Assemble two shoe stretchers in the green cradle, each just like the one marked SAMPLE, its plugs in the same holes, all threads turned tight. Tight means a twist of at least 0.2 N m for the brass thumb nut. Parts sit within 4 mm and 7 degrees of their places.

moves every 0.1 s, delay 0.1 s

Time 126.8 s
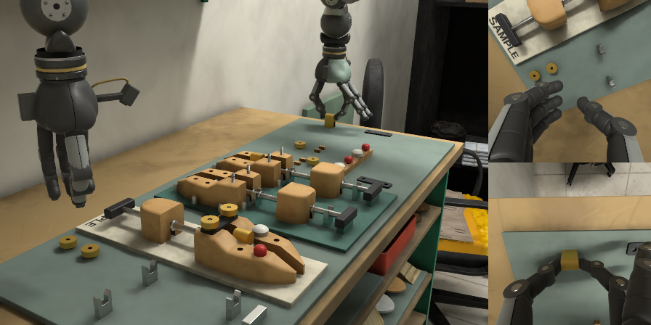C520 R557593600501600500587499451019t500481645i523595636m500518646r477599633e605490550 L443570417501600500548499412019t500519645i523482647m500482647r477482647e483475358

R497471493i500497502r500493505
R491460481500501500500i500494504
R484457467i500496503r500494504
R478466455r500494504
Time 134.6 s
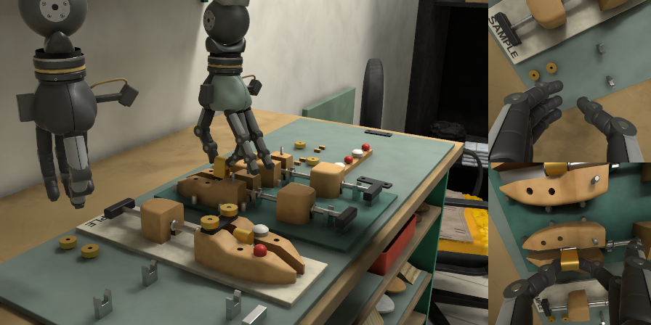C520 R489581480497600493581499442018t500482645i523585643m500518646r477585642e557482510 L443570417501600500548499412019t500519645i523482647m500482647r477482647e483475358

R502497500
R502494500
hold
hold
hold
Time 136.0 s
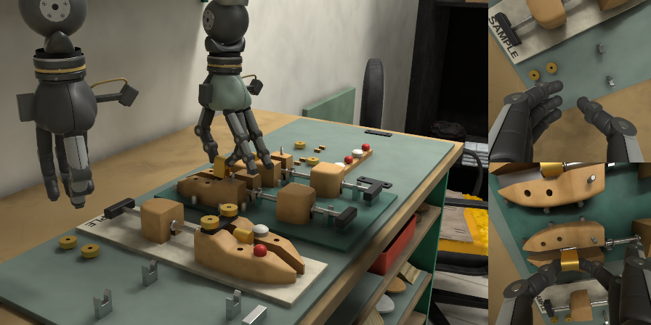C520 R489581481497600493579498439018t500482645i523585643m500518646r477585642e557483510 L443570417501600500548499412019t500519645i523482647m500482647r477482647e483475358

R502498500
hold
hold
hold
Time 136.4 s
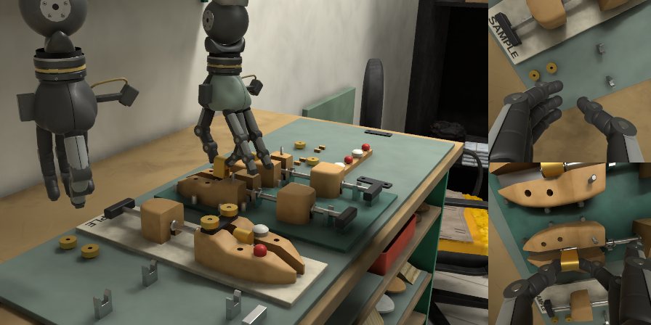C520 R489581481497600493579498439018t500482645i523585643m500518646r477585642e557483510 L443570417501600500548499412019t500519645i523482647m500482647r477482647e483475359

hold
Rt500512496m500481492r500501499
R503498500
R502495500
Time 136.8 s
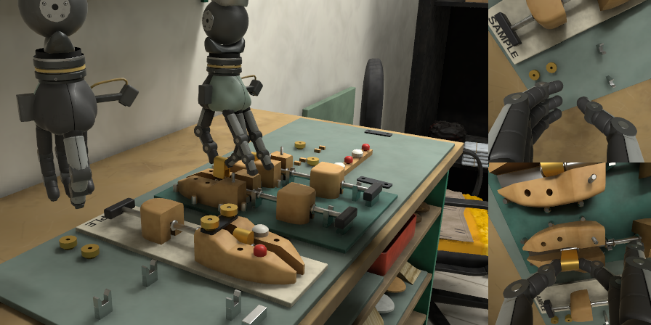C520 R489581481497600493579498439018t500482645i523585643m500518646r477585642e557483510 L443570417501600500548499412019t500519645i523482647m500482647r477482647e483475358

R502494500r500498501
R502495500
hold
Rr500497501
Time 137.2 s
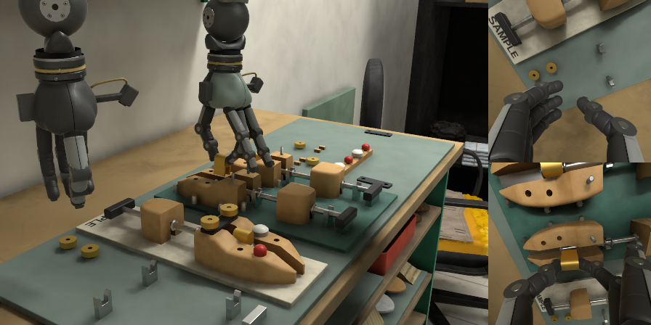C520 R489579480497600493579498439018t500482645i523585643m500518646r477584642e557482510 L443570417501600500548499412019t500519645i523482647m500482647r477482647e483475358

hold
hold
R501500500501500500500r500497501
hold
R501501500
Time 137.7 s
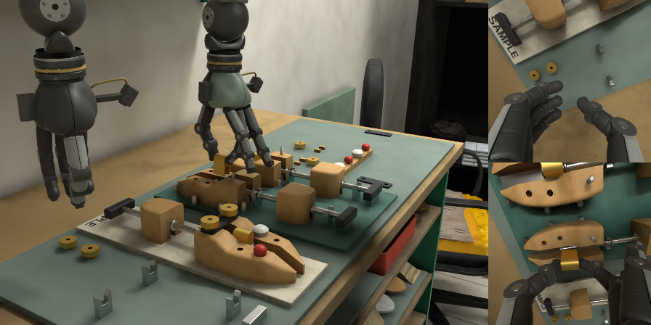C520 R489580480497600494579498439018t500482645i523585643m500518646r477580644e557482509 L443570417501600500548499412019t500519645i523482647m500482647r477482647e483475358

R502502501
R502503500
R502503500
R502504500
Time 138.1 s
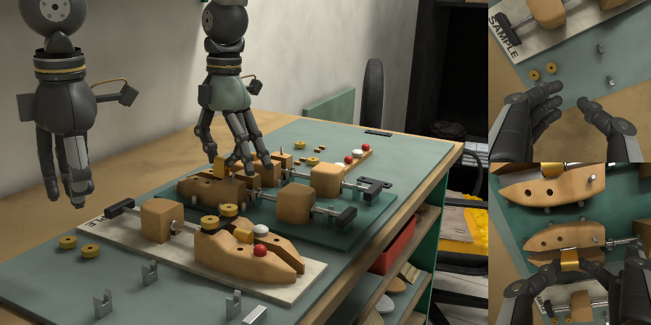C520 R489581480497600494579498439018t500482645i523585643m500518646r477579644e556483509 L443570417501600500548499412019t500519645i523482647m500482647r477482647e483475358

R502505500
R502498500
hold
hold
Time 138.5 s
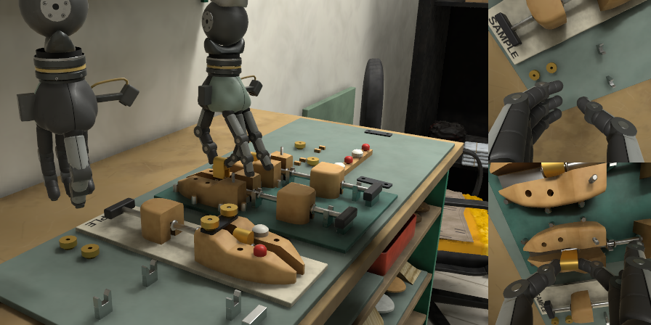C520 R489581481497600494579498439018t500481645i523585643m500517646r477579644e556483509 L443570417501600500548499412019t500519645i523482647m500482647r477482647e483475359

hold
hold
hold
R503495500
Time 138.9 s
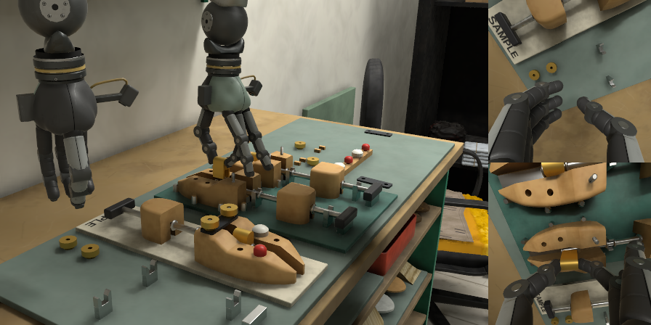C520 R489581481497600494579498439018t500481645i523585643m500517646r477579644e556483509 L443570417501600500548499412019t500519645i523482647m500482647r477482647e483475358

R502493500
R502494500
hold
hold
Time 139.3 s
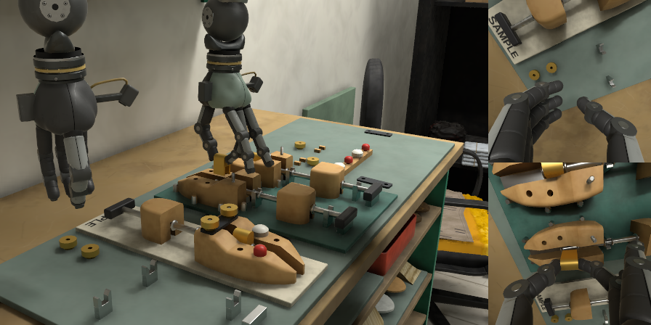C520 R489579480497600494579498439018t500481645i523585643m500517646r477579644e557482509 L443570417501600500548499412019t500519645i523482647m500482647r477482647e483475358

hold
R502498500503495500500
R502498499505491500500
R502499498504493500500
hold
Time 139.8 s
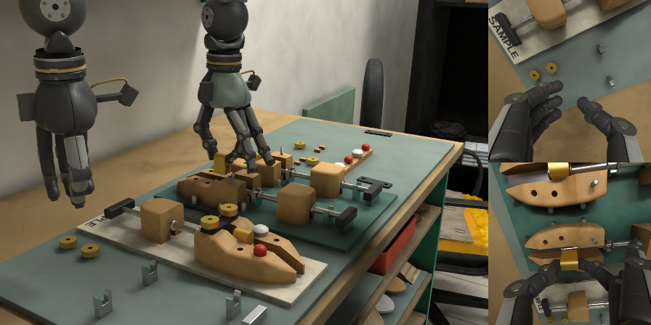C520 R489579481498600498583501444018t500481645i523585643m500517646r477579644e556481507 L443570417501600500548499412019t500519645i523482647m500482647r477482647e483475358

hold
hold
hold
hold
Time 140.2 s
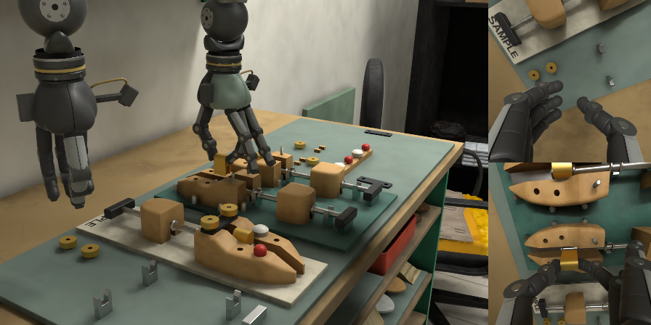C520 R489579480498600499584501446018t500481645i523585642m500517646r477579644e555480507 L443570417501600500548499412019t500519645i523482647m500482647r477482647e483475359

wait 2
R502500500t500514495m500483494r500499501
R502502500
R502502501
R502502501
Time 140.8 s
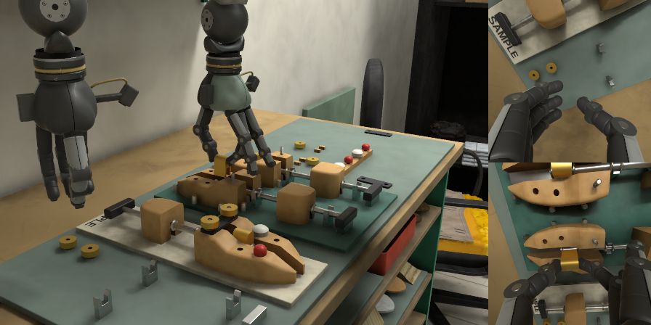C520 R489580480498600499584501446018t500482645i523585642m500518646r477579645e555481507 L443570417501600500548499412019t500519645i523482647m500482647r477482647e483475358

R502503500t500512495m500481492r500499500
R502504500
R502504500
R502504500
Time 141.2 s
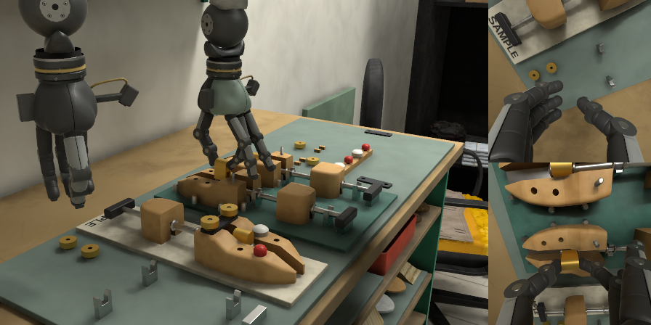C520 R489582480498600499584501446018t500482645i523585642m500518646r477577645e555482506 L443570417501600500548499412019t500519645i523482647m500482647r477482647e483475358

R502505500
R502505500
R502504500
R502504500
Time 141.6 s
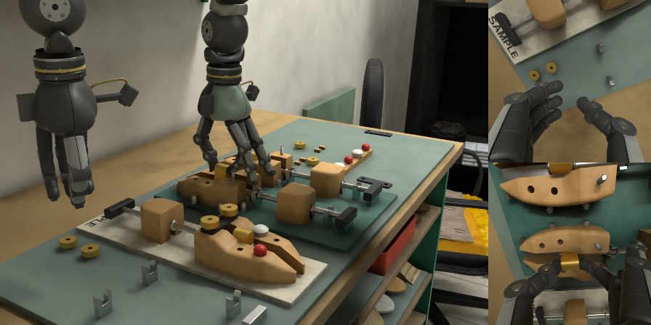C520 R489585480498600499584501446018t500482645i523585642m500518646r477577645e555484506 L443570417501600500548499412019t500519645i523482647m500482647r477482647e483475358

R502504500
R502504500
R501504501
R501503501
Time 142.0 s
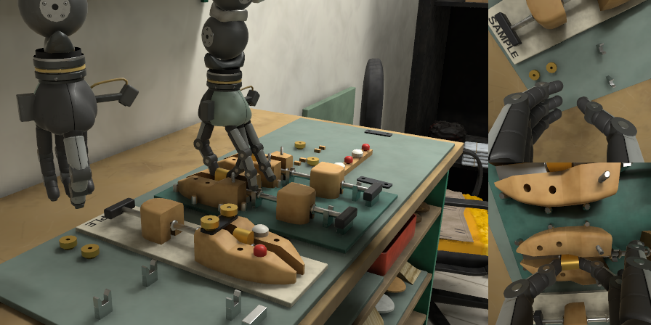C520 R489587480498600499584501446018t500482645i523585642m500518646r477577645e555485506 L443570417501600500548499412019t500519645i523482647m500482647r477482647e483475358

R502501500
hold
hold
hold
Rt500506498i500502499m500490497
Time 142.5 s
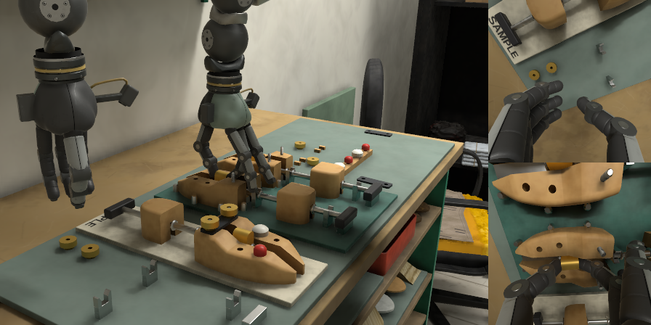C520 R489588480498600499584501446018t500482645i523585642m500518646r477577645e555486506 L443570417501600500548499412019t500519645i523482647m500482647r477482647e483475358

Rt500499500i500501500m500499500
R502498500m500501500
R502495500
R502485500t500500499i500499500m500501500
R503474502t500499500i500500501r500502499
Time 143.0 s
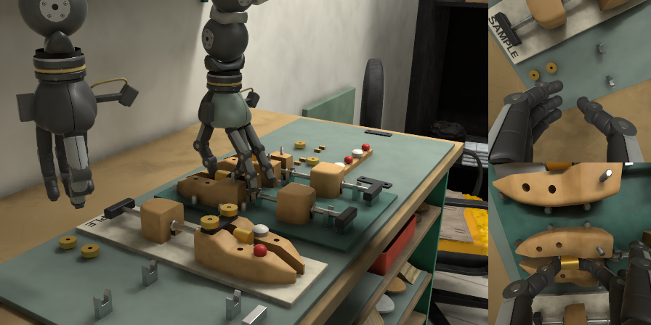C520 R489587480498600499584501446022t500480645i523586642m500520647r477577645e555485506 L443570417501600500548499412019t500519645i523482647m500482647r477482647e483475358

R511466507t500495500i500502499m500503500r500505498
R522465513i500510493r500513493
R535474522i500508494r500514492
R545487529i500512491r500514492
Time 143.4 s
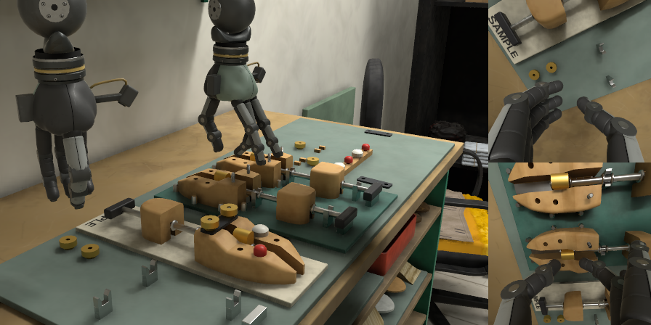C520 R493574483498600499584502446027t500477645i523588641m500522647r477582643e559477512 L443571416501600500548499412019t500519645i523482647m500482647r477482647e483475359

R551494533500500499500i500511491r500512491e535491540
R551497532i500509493r500510492e537493537
R551499532i500504497e539496534
R551500532500500499500i500504497r500502498
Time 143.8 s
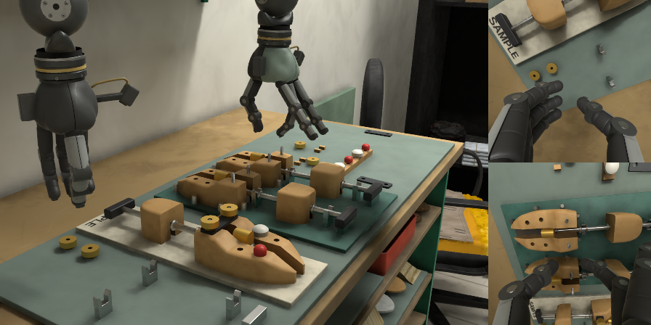C520 R513570496498600499584502446030t500475645i523596635m500523647r477597634e575473530 L443570417501600500548499412019t500519645i523482647m500482647r477482647e483475359

R550500531500500498500i500504497
R550502532i500504496
R550507532r500504497
R547513530
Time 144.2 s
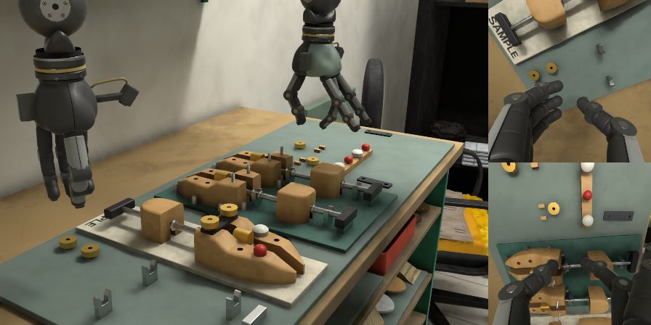C520 R535571509499600499584500446030t500475645i523600632m500523647r477595636e595472544 L443570417501600500548499412019t500519645i523482647m500482647r477482647e483475358

R542524526501500499500e536511515
R532532520r500504496
R519532511r500504496
R509527504
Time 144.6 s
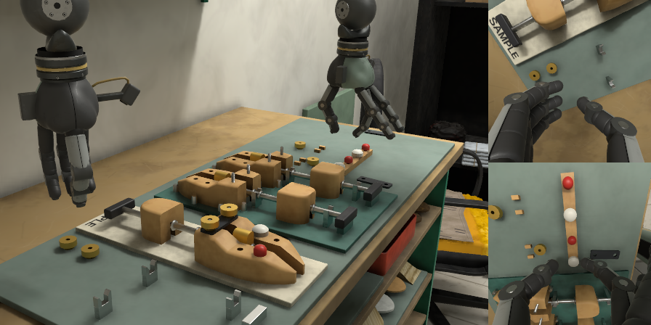C520 R553581520500600500584500446030t500475645i523602629m500523647r477599632e612477551 L444570417501600500548499412019t500519645i523482647m500482647r477482647e483475359

R502515501r500503498
hold
Rr500504496
hold
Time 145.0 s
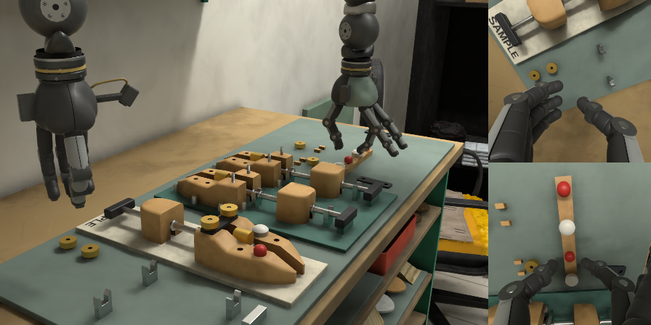C520 R555589522500600500584500446030t500475645i523602629m500523647r477600632e612482551 L443571417501600500548499412019t500519645i523482647m500482647r477482647e483475359

Rr500502498
hold
R500499499
hold
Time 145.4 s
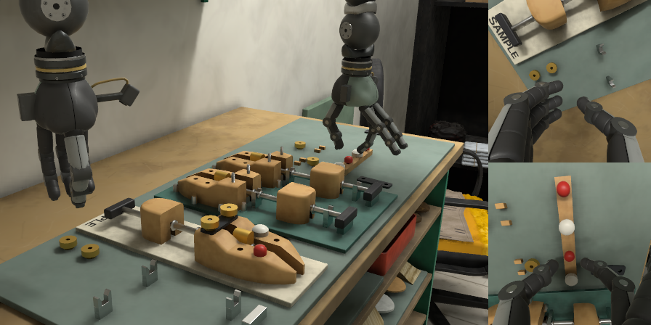C520 R555588522500600500584500446030t500475645i523602629m500523647r477603629e612482551 L443570417501600500548499412019t500519645i523482647m500482647r477482647e483475359

hold
hold
R501507499
R500515499
R500518499
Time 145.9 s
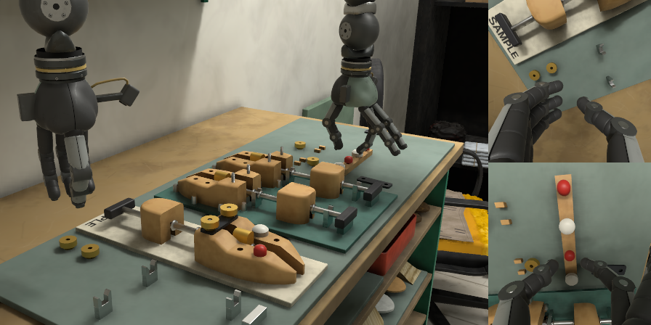C520 R555589522500600500584500446030t500475645i523602629m500523647r477603629e612482551 L443570417501600500548499412019t500519645i523482647m500482647r477482647e483475359

R500515500
R501508499
hold
hold
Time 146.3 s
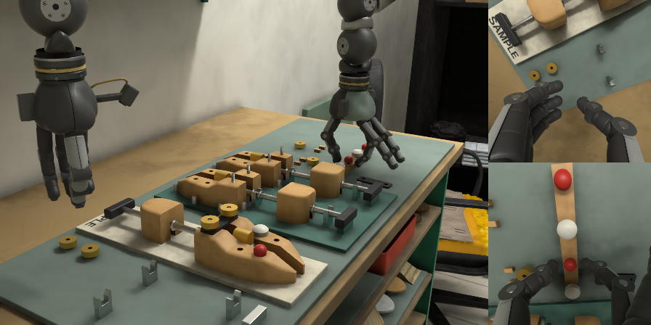C520 R554596521500600500584500446030t500475645i523602629m500523647r477603629e610486551 L443570417501600500548499412019t500519645i523482647m500482647r477482647e483475359

hold
Rt500502500m500498500
Rt500505500m500495500
hold
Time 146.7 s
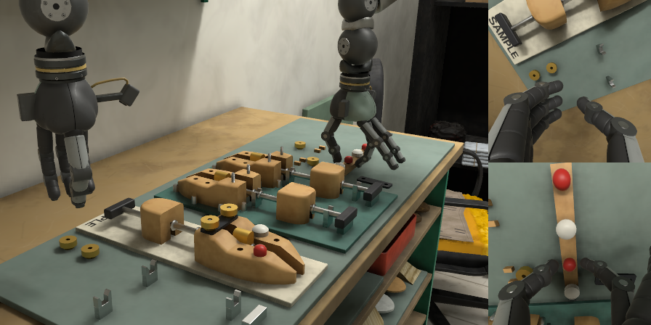C520 R554596521500600500584500446029t500476645i523602629m500522647r477603629e610486551 L443570417501600500548499412019t500519645i523482647m500482647r477482647e483475359

Rt500505500m500495500
Rt500505500m500495500
Rt500505500m500495500
Rt500505500m500495500
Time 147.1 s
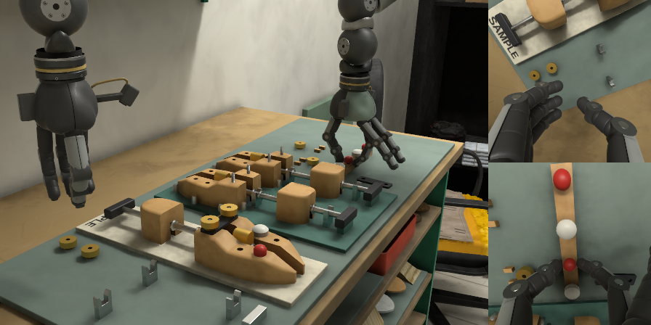C520 R554596521500600500584500446018t500481645i523602629m500517647r477603629e610486551 L443570417501600500548499412019t500519645i523482647m500482647r477482647e483475359

Rt500505500m500499500
Rt500502499i500500501m500494498r500499501
R501500500t500505497i500497503m500489495r500495504
R501498500500501500500t500507496i500494505m500484493r500494505
